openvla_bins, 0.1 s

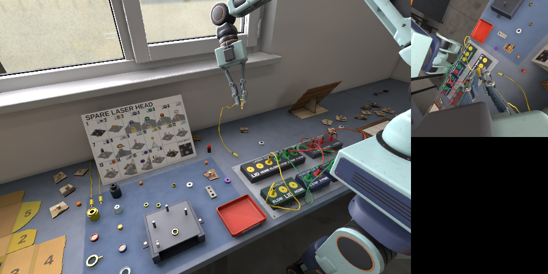R 125 -132 709, 23 96 13, -91 17 38, 10. Base. Camera 587, -4 -82 -57

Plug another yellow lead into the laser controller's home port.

140 138 123 132 168 123 0 128 128 128
